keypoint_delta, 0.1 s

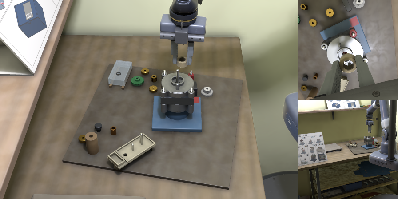R 73 735 1012, 0 100 1, 98 0 -18, 27. Camera 942, -1 65 76, 100 2 0

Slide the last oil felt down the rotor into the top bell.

R488502495527499494474499503
